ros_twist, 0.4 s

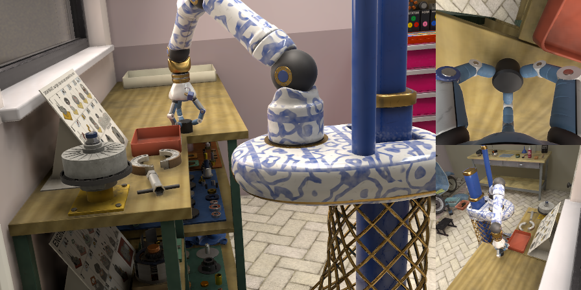R 339 -448 824, 0 0 -100, 97 -23 0, 44, tips 0 -31 132, 25 14 132, -27 15 132. Camera 325 1209 1225, -5 -96 -28, -99 8 -7

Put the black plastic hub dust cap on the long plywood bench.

twist: {linear: {x: 0.000, y: 0.005, z: 0.059}, angular: {x: 0.00, y: 0.00, z: -0.11}}
gripper: {position: 0.055}
thumb: {thumb_x: 0.000, thumb_y: -0.011, thumb_z: 0.011}
index: {index_x: 0.014, index_y: 0.009, index_z: 0.011}
middle: {middle_x: -0.010, middle_y: 0.007, middle_z: 0.013}
